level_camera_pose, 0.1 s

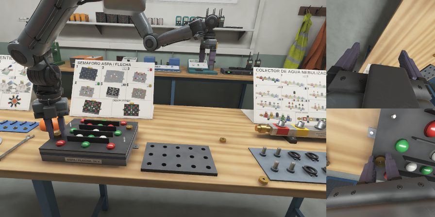R -358 332 542, 0 100 0, 93 0 38, 25. L 255 128 1056, 0 100 0, 31 0 -95, 94. Base. Camera 399, 2 38 93, 100 -4 0
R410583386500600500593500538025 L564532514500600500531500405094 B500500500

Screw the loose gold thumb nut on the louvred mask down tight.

R410583386500600500593500537036
